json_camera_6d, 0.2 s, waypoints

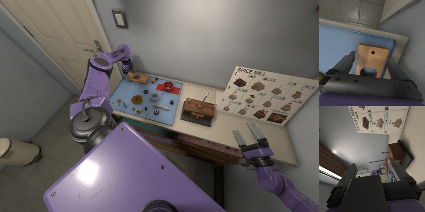R 395 109 502, -14 -84 53, 0 53 85, 94. L -246 -262 901, 0 53 85, 29 -81 51, 94. Base. Head 40 58. Camera 662, 0 -53 -85
{"right": {"position": [0.395, 0.109, 0.502], "rotation": [0.990, -0.119, 0.078, -0.003, 0.532, 0.847], "gripper": 0.094}, "left": {"position": [-0.246, -0.262, 0.901], "rotation": [-0.958, -0.244, 0.153, 0.288, -0.810, 0.511], "gripper": 0.094}, "base": [0.000, 0.000, 0.000], "head": [0.696, 1.011]}

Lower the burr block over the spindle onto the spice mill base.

{"right": {"position": [0.395, 0.109, 0.502], "rotation": [0.990, -0.119, 0.078, -0.003, 0.532, 0.847], "gripper": 0.094}, "left": {"position": [-0.246, -0.258, 0.907], "rotation": [-0.958, -0.245, 0.152, 0.288, -0.811, 0.509], "gripper": 0.094}, "base": [0.000, 0.000, 0.001], "head": [0.696, 1.011]}
